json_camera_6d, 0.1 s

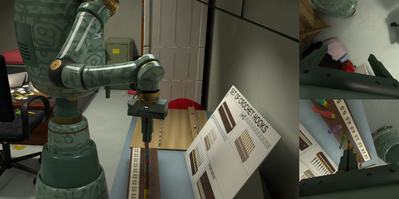R -7 115 1019, -2 95 32, -97 -10 23, 2. L -260 -35 1842, -2 95 31, -62 -26 74, 110. Base. Camera 566, 2 -95 -31
{"right": {"position": [-0.007, 0.115, 1.019], "rotation": [-0.255, 0.300, -0.919, -0.967, -0.103, 0.235], "gripper": 0.002}, "left": {"position": [-0.260, -0.035, 1.842], "rotation": [-0.785, 0.174, -0.595, -0.619, -0.259, 0.741], "gripper": 0.110}, "base": [0.000, 0.000, 0.000]}

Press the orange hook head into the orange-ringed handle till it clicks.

{"right": {"position": [-0.007, 0.114, 1.019], "rotation": [-0.255, 0.299, -0.920, -0.967, -0.103, 0.235], "gripper": 0.000}, "left": {"position": [-0.260, -0.035, 1.842], "rotation": [-0.785, 0.174, -0.595, -0.619, -0.258, 0.741], "gripper": 0.110}, "base": [0.000, 0.000, 0.000]}
